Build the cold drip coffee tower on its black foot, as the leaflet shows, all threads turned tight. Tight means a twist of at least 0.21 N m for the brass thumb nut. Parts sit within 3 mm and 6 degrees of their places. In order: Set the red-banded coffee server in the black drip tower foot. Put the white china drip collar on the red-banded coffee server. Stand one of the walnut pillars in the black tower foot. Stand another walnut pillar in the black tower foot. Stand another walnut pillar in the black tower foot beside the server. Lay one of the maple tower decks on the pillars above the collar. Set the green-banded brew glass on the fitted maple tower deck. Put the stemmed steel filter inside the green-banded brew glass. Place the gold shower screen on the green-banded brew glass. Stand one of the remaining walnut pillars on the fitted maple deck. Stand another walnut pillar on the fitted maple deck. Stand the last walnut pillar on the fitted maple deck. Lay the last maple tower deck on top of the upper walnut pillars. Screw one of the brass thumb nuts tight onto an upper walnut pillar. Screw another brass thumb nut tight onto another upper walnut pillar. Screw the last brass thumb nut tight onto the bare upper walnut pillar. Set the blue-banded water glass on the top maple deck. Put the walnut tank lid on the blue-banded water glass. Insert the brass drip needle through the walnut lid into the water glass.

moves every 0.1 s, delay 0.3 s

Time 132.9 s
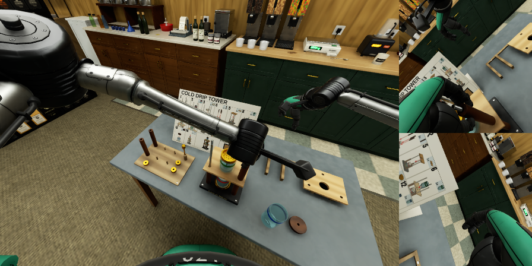C547 R590600364525597505485499599070t515504624i524589626m507589625r490540566l479539559e620548262 L537598312498600503446501416014t514468624i524438626m506440625r490459559l478459554e443521302 E500543

L500484500t500502500i500497500m500497500
L499471500t501505500i500494500m500493500r500500501l500500501
L496458503500499500500t501510500i500490500m500488500r500500502l500500502
L490451507t501511500i500489500m500487500e483477492
L478456515500497500500i500493500r500500502l500500502e474478490
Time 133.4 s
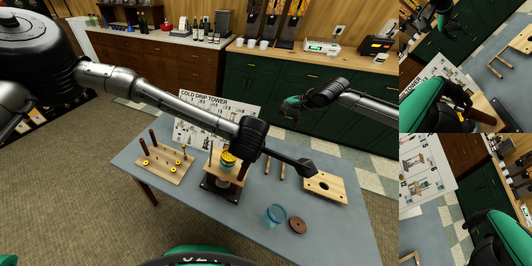C547 R590600364525597505485499599070t515504624i524589626m507589625r490540566l479539559e620548262 L537595312498600503446501416019t513470625i524435626m506438626r490459559l478459554e443520302 E500543

L467467523500495500500r500500502
L459482529499495500500l500500502
L455496531499495500500r500500502
L453506532500494500500e462508490
L454511532500494500500r500500502e466509489
